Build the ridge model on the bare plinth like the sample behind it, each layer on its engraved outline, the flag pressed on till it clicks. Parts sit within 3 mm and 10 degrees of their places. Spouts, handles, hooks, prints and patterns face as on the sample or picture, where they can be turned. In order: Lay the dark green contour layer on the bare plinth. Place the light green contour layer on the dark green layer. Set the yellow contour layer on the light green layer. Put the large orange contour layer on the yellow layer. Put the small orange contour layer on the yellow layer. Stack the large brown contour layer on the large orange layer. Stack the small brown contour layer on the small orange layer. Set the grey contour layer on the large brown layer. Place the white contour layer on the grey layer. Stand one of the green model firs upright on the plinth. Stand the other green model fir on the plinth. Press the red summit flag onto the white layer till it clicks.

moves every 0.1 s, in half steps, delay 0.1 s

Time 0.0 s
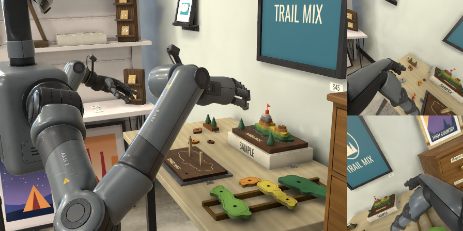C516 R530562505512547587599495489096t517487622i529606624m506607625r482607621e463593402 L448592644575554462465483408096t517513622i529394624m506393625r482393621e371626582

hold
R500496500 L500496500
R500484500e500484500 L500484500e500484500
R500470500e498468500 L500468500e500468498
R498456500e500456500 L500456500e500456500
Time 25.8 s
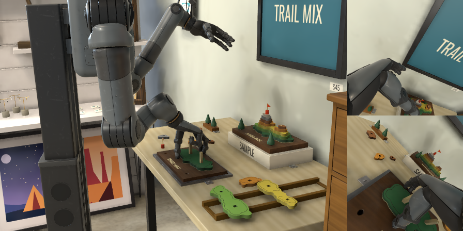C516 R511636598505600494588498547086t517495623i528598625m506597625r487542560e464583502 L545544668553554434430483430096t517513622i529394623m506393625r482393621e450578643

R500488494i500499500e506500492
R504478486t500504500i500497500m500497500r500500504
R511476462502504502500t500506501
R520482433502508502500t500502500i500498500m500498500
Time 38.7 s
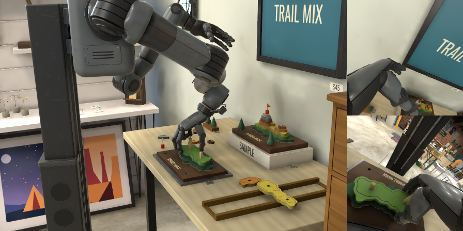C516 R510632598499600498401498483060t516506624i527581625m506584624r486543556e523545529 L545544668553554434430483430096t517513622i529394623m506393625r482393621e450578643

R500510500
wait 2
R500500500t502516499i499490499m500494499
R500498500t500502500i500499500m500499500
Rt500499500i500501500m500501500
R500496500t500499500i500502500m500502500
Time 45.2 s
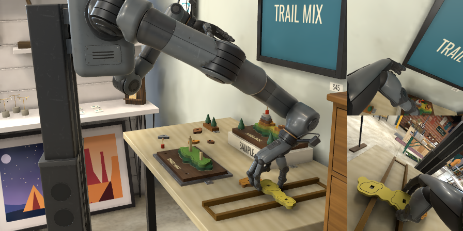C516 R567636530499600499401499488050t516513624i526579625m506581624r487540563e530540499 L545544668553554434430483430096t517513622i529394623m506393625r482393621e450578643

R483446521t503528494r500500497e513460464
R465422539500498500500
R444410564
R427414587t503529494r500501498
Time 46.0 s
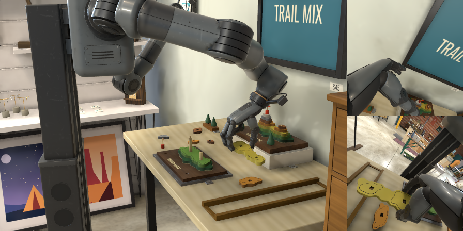C516 R547612554500600500401500486050t516513624i526578625m506581624r487541558e534527492 L545543668553554434430483430096t517513622i529394623m506393625r482393621e450577643

R413500603502498500500e502518562
R413500601e498518566
R413500601502498500500e492522572
R417500599502498502500e489518578
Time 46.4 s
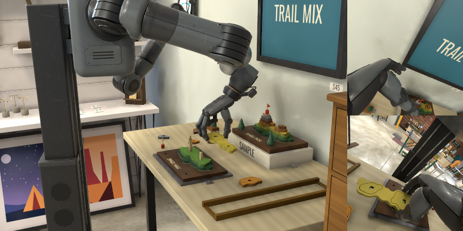C516 R529611576500600500401500484050t516513624i526578625m506581624r487542557e534530505 L545544668553554434430483430096t517513622i529394623m506393625r482393621e450578643

R425500589502498502500
R438500574
R460502547
R481504523
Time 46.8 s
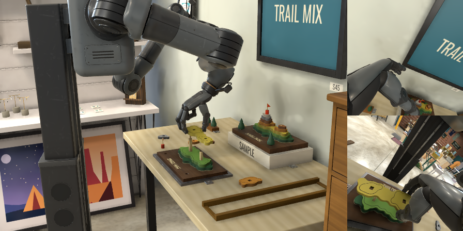C516 R513611595499600500401499483050t516513624i526578625m506581624r487542557e531534521 L545544668553554434430483430096t517513622i529394623m506393625r482393621e450577642

R494512506
R498518500
R500514498
hold
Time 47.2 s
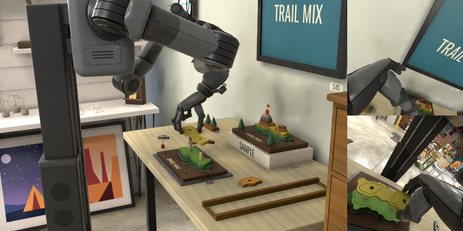C516 R510614599499600501401499483050t516513624i526578625m506581624r487542557e529536524 L545544668553554435430483430096t517513622i529394623m506393625r482393621e450577642

R500500500
hold
hold
R502502500
R502506500498500498500
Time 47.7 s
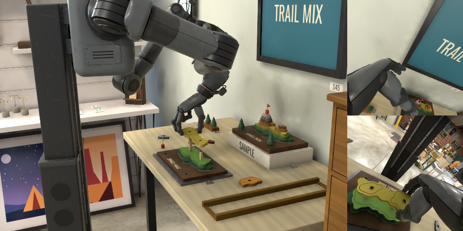C516 R510615599499600501401499483050t516513624i526578625m506581624r487542557e529537524 L545544668553554434430483430096t517513622i529394623m506393625r482393621e450577642

R502510500
R500510500498500498500
R500510498
R500510498
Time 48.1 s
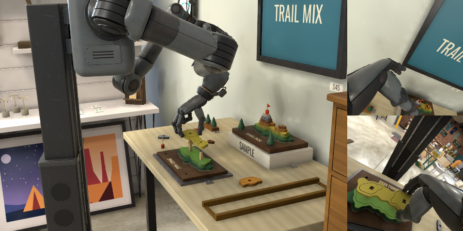C516 R510617599500600500401500483050t516513624i526578625m506581624r487542557e529537525 L545544668553554434430483430096t517513622i529394623m506393625r482393621e450577642

R500510498
R500510500
R500510500
R500510500
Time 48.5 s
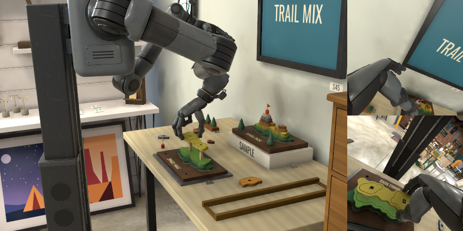C516 R511619598500600500401500483050t516513624i526578625m506581624r487542557e528538525 L545544668553554434430483430096t517513622i529394623m506393625r482393621e450577642

R500510500
R500510500t504529494r500501499
R500510500
R500510500
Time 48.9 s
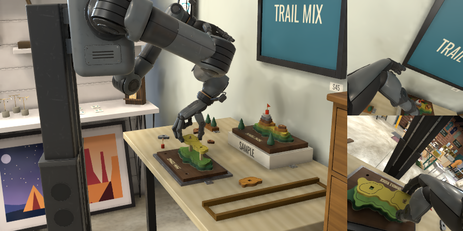C516 R511621598500600500401500483050t517513624i526578625m506581624r486543557e527539526 L545544668553554434430483430096t517513622i529394623m506393625r482393621e450577642

R500510500
R500510500e500498506
R500510500
R500510500
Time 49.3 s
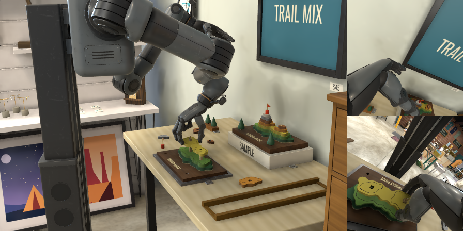C516 R511624598500600500401500483050t517513624i526578625m506581624r486543556e527540527 L545544668553554434430483430096t517513622i529394623m506393625r482393621e450577643

R500512500
R500512500
R500510500
R500510500
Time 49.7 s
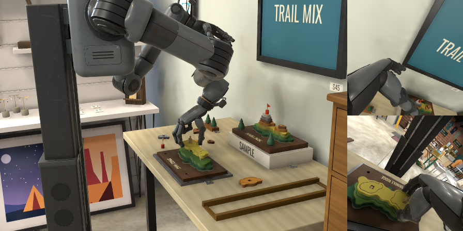C516 R511626598500600500401500483050t517513624i526578624m506581624r486543556e526541527 L545544668553554434430483430096t517513622i529394623m506393625r482393621e450578643

R500510500
R500510500
R500510500
R500512498
